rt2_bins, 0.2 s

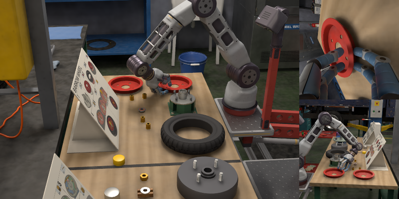R 692 -5 26, -52 -52 -67, 47 48 -74, 18, tips 18 -18 147, 18 16 146, -18 16 146, -18 -17 146. Base. Camera 869 1739 866, -5 -89 -46, -100 6 -1

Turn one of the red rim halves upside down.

0 128 127 128 128 128 128 214 128 129 128 128 129 128 128 128 128 128 128 128 128 128 128
